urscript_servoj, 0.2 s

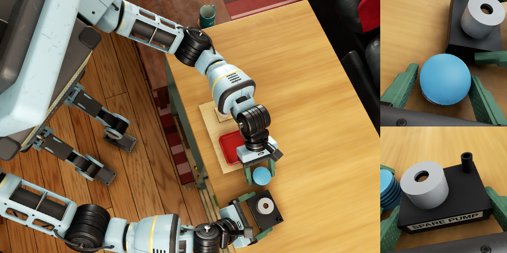R joints 87 0 -43 42 -107 41 -43, 753 36 20, 52 71 -49, 80 -60 -2, 100. L joints 82 24 -47 74 -121 61 -9, 709 134 22, 52 -45 -73, -65 -76 1, 66. Torso joints 406. Camera 564 -84 972, -12 25 -96, 87 49 2
servoj([1.5129, 0.0059, -0.7465, 0.7305, -1.8606, 0.7203, -0.7436]) # right
rq_move(23) # right
servoj([1.4388, 0.4266, -0.8145, 1.2846, -2.1198, 1.0643, -0.1585]) # left
rq_move(103) # left
set_torso([0.406])

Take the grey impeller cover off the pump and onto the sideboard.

servoj([1.5125, 0.0065, -0.7469, 0.7319, -1.8614, 0.7204, -0.7420]) # right
rq_move(58) # right
servoj([1.4471, 0.4286, -0.8133, 1.2913, -2.1176, 1.0753, -0.1521]) # left
